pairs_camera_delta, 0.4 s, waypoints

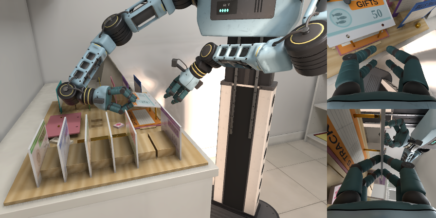R -109 -28 808, 99 11 4, 12 -95 -29, 0, tips 19 -6 129, 19 7 130, -19 7 130, -19 -6 130. L 30 -51 875, -61 57 55, 20 -57 80, 19, tips 19 18 131, 19 -18 131, -19 -18 131, -19 18 131. Base. Camera 1140, -2 -94 -34

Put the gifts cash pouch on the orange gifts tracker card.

R: position x=+1 y=+11 z=+4 rotation rx=-0.5 ry=-0.6 rz=+1.5 thumb thumb_x=+0 thumb_y=+31 thumb_z=-25 index index_x=+0 index_y=-45 index_z=-47 middle middle_x=+0 middle_y=-45 middle_z=-48 ring ring_x=+0 ring_y=+43 ring_z=-46 | L: position x=+0 y=+0 z=+0 grip=+1 thumb thumb_x=+0 thumb_y=+0 thumb_z=+0 index index_x=+0 index_y=+0 index_z=+0 middle middle_x=+0 middle_y=+0 middle_z=+0 ring ring_x=+0 ring_y=+0 ring_z=-1 | base forward=+0 left=+0 turn_left=+0.0
